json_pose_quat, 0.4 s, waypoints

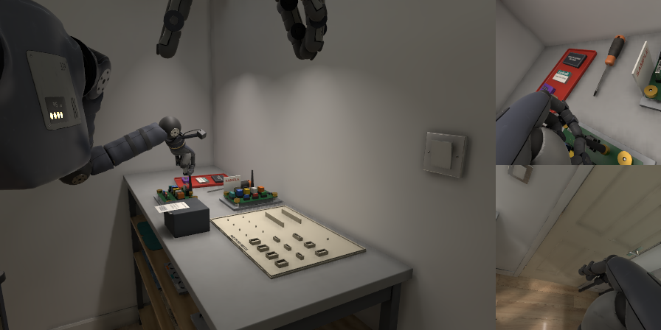R 400 -270 453, 0 0 -100, 100 0 0, 96, tips 15 -12 123, 21 106 124, 4 106 125, -13 107 122, -28 104 102. L 249 647 108, 3 2 -100, -23 -97 -3, 0, tips 19 -36 106, 19 -54 108, 7 -45 63, -10 -43 56, -22 -42 51. Base. Camera 390 -574 414, 6 97 -21, 100 -6 0
{"right": {"position": [0.400, -0.270, 0.453], "rotation": [0.000, -0.707, -0.707, 0.000], "gripper": 0.096, "thumb": [0.015, -0.012, 0.123], "index": [0.021, 0.106, 0.124], "middle": [0.004, 0.106, 0.125], "ring": [-0.013, 0.107, 0.122], "little": [-0.028, 0.104, 0.102]}, "left": {"position": [0.249, 0.647, 0.108], "rotation": [0.013, -0.993, 0.114, -0.012], "gripper": 0.000, "thumb": [0.019, -0.036, 0.106], "index": [0.019, -0.054, 0.108], "middle": [0.007, -0.045, 0.063], "ring": [-0.010, -0.043, 0.056], "little": [-0.022, -0.042, 0.051]}, "base": [0.000, 0.000, 0.000]}

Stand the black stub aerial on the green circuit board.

{"right": {"position": [0.400, -0.270, 0.454]}, "left": {"position": [0.249, 0.647, 0.101], "rotation": [0.014, -0.993, 0.115, -0.014], "thumb": [0.020, -0.044, 0.102], "index": [0.021, -0.046, 0.103], "ring": [-0.011, -0.044, 0.055], "little": [-0.021, -0.041, 0.051]}}
